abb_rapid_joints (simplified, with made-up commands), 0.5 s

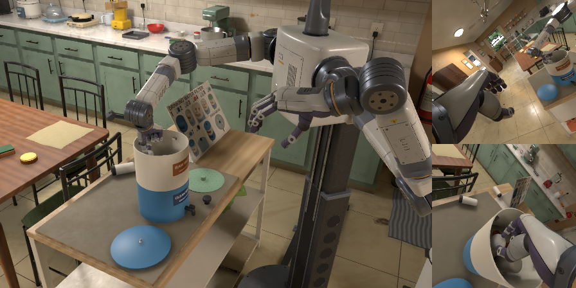R joints 83 16 -104 68 83 -109 168, 566 -167 1087, -1 0 -100, -43 -90 0, 12, tips 16 28 124, 15 66 125, 6 44 67, -10 42 60, -21 41 55. L joints -2 69 52 108 115 -89 -24, 393 429 1433, 30 -28 -91, -66 63 -41, 50, tips 15 -14 125, 21 -79 125, 4 -79 125, -13 -80 121, -27 -82 110. Torso joints 924. Base. Camera 718 1021 1776, -29 -82 -49, -95 31 3
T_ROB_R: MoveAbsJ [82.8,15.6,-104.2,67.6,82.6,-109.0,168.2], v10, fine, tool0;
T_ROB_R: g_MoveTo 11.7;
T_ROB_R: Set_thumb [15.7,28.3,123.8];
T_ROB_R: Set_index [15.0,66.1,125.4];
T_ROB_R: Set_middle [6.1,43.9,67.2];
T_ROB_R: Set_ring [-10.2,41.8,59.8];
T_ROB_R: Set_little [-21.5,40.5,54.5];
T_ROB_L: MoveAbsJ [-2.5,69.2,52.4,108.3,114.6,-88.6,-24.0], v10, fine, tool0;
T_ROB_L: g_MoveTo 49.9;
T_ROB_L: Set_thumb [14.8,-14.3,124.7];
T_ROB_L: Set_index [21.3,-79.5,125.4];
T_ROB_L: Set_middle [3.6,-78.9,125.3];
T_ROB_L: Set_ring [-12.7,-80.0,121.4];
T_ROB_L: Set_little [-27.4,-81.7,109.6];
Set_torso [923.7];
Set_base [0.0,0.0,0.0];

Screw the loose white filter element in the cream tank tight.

T_ROB_R: MoveAbsJ [93.4,22.0,-118.1,91.9,68.2,-91.6,142.4], v200, fine, tool0;
T_ROB_R: g_MoveTo 11.5;
T_ROB_R: Set_thumb [14.9,28.2,124.6];
T_ROB_R: Set_index [15.4,65.3,125.0];
T_ROB_R: Set_middle [6.1,43.9,71.1];
T_ROB_R: Set_ring [-10.2,40.8,62.8];
T_ROB_R: Set_little [-21.5,39.5,57.5];
T_ROB_L: MoveAbsJ [-2.4,69.2,52.2,108.4,114.6,-88.3,-24.0], v10, fine, tool0;
T_ROB_L: g_MoveTo 49.8;
T_ROB_L: Set_thumb [14.7,-14.4,124.7];
T_ROB_L: Set_index [21.3,-79.4,125.4];
T_ROB_L: Set_middle [3.7,-78.6,125.3];
T_ROB_L: Set_ring [-12.6,-80.0,121.6];
T_ROB_L: Set_little [-27.5,-81.8,109.5];
Set_base [-0.2,0.0,0.0];
